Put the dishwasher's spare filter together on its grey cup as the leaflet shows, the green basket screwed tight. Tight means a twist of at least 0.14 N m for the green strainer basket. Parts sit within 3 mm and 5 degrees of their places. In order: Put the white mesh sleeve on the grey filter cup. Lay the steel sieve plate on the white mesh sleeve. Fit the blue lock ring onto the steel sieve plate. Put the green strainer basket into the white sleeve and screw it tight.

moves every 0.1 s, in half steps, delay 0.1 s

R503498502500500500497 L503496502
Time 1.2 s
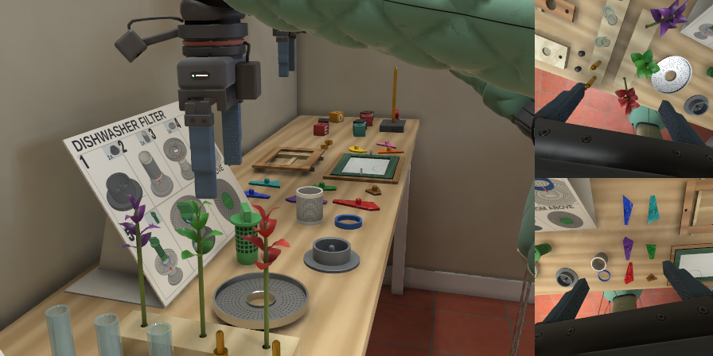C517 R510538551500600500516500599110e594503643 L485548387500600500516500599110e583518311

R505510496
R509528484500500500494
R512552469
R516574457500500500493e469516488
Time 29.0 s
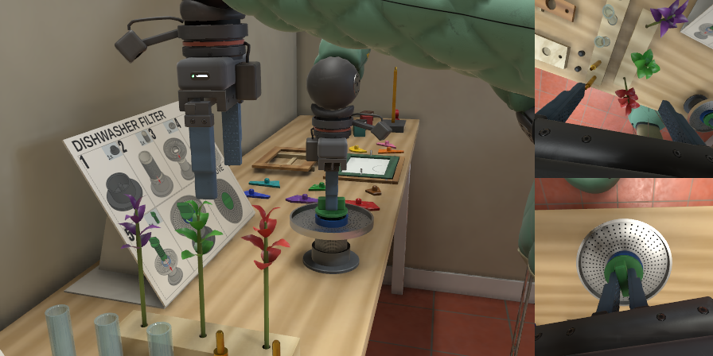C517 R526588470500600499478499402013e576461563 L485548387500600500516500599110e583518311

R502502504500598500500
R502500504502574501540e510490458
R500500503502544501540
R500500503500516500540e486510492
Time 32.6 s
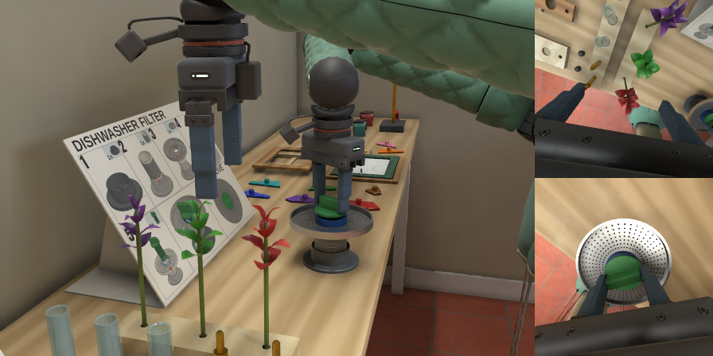C517 R526588470500600500438500578048e545520595 L485548387500600500516500599110e583518311

R503498502
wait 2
R502502501500514500500
R502504501500532500500e499494492
R503506502500564500500
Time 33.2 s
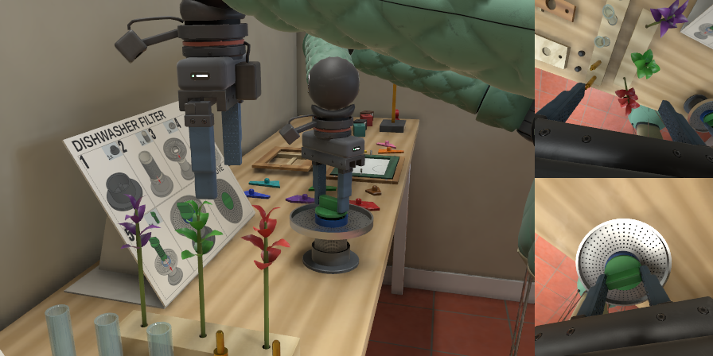C517 R526588471500600500444500583048e545518594 L485548387500600500516500599110e583518311

R503506502500594500500e505474486
R502506501500610500500
R502506501500610500500e509466484
R503506502500612500500
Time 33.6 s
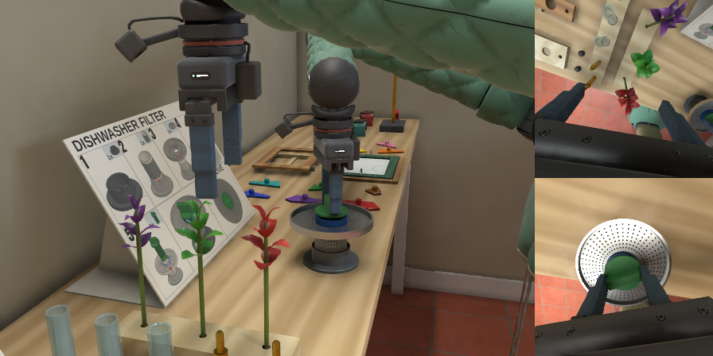C517 R526588470500600500500500600048e547513593 L485548387500600500516500599110e583518311

R503506502500612500500e511462481
R503506502500610500500
R503506502500612500500e515456476
R503506502500614500500
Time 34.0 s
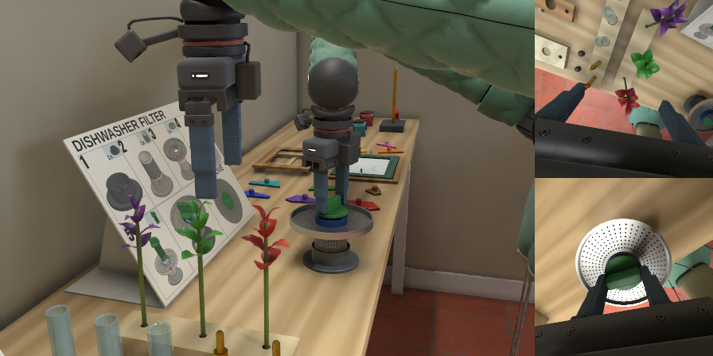C517 R526589470500600500575500566048e551503591 L485548387500600500516500599110e583518311

R503506502502616501500e517450466
R503506502503616500500e519448462
R503506502501616498500e522448459
R503506502500618500500
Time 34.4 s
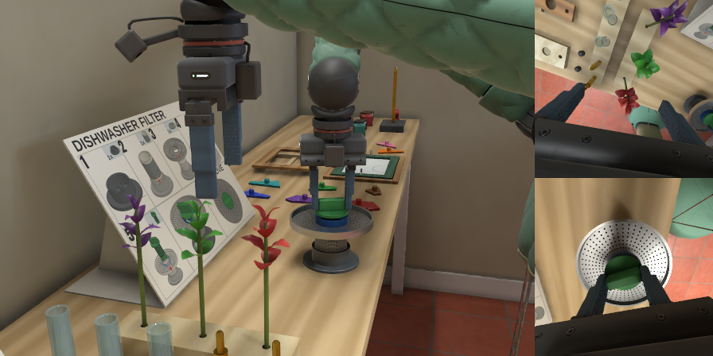C517 R526589470500600500597500474048e559487584 L485548387500600500516500599110e583518311

R503506502502616501500e523446450
R503506502501620498500e528442444
R503506502501616498500
R503506502501618498500
